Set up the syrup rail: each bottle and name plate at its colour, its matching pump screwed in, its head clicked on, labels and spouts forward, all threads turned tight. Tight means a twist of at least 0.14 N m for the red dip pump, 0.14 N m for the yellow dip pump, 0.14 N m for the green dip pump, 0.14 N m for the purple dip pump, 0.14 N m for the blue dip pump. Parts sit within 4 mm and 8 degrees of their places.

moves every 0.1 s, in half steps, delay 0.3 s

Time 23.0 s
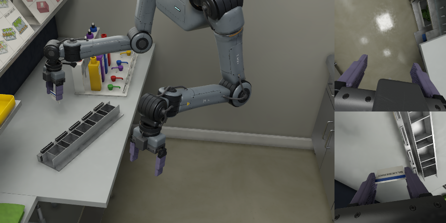C536 R380741607490599491576502436059e473685635 L486719478489599487422500563094e561685538

R523484493501436496500
R523486492499436496500
R525488493499436496500
R523486493499436496500
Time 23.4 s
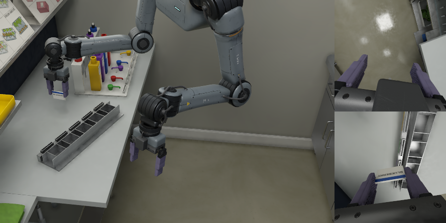C536 R385738606497600491598501480059e474685635 L485719478489599487422500563094e561685538

R523486493499436496500
R523486493497436497500
R523486493495436495500
R521492494493438496500
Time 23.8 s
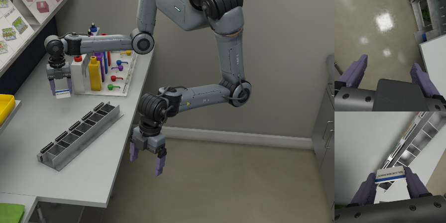C536 R390734604504599491596499530059e475685632 L485719478489599487422500563094e561685538

R515500496493442496500
R510508497495456497500
R503510497498472499500
hold
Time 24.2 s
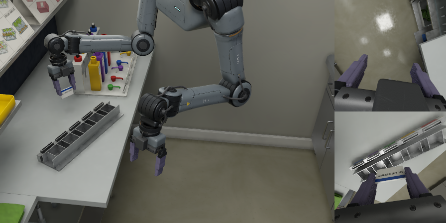C536 R395732603511599491570499571059e476684626 L485719478489598487422500563094e561685538

R501502502
R501500502500500500500
hold
hold
